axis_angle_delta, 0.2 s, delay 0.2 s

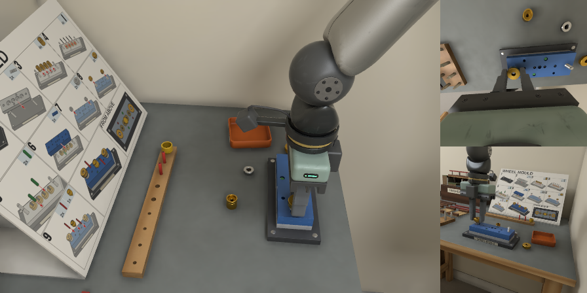R 464 -112 66, 0 0 -100, 0 -100 0, 27. Base. Camera 546 321 532, 7 -76 -64, -100 -9 0

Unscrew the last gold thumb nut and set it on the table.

position: 0.1 0.1 0.0; rotation: 0.00 0.00 1.00 54.7; gripper: 0.0
base: 0.0 0.0 0.0
